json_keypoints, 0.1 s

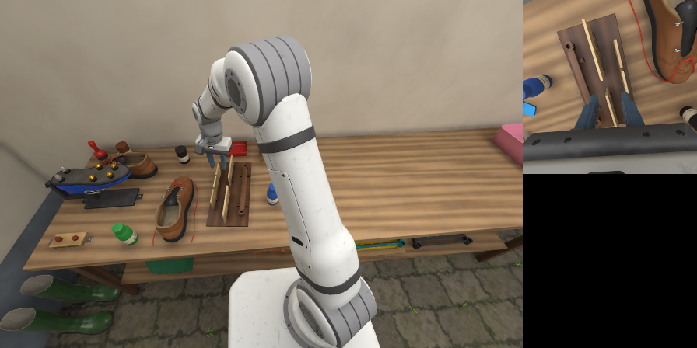R 535 257 188, -5 1 -100, 27 96 0, 34. Base. Head -5 50. Camera 0 143 761, 64 -6 -77, -9 -100 0
{"arm": {"points": [540.6, 256.2, 308.0, 527.5, 231.4, 188.2, 542.2, 283.6, 188.1]}, "base": [0.0, 0.0, 0.000], "head": [-0.086, 0.874]}

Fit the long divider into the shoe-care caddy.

{"arm": {"points": [549.3, 282.1, 275.9, 544.2, 255.5, 155.9, 551.3, 309.3, 156.0]}}
